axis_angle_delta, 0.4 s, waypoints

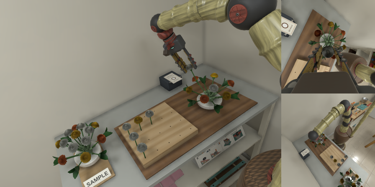R 616 118 272, -13 -43 -89, -65 -64 40, 44. Base. Camera -161 455 761, 81 -5 -59, -21 -96 -20

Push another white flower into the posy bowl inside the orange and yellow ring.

position: 1.6 -3.4 -5.2; rotation: -0.33 0.57 0.75 3.2; gripper: 3.4
base: 0.0 0.0 0.0
